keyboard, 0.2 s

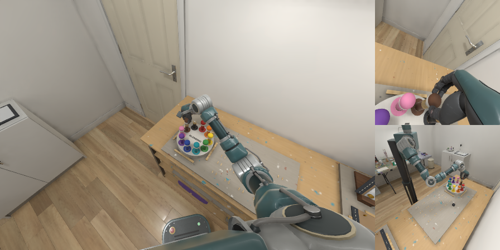R -4 569 497, 1 100 0, -51 0 86, 23, tips 15 27 124, 24 65 125, 6 65 125, -10 42 57, -22 42 51. Base. Camera 715, 0 78 63, 100 0 0

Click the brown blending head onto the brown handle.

> f2 x15 thumb 0 -6 2 index 0 3 0 middle 0 3 1
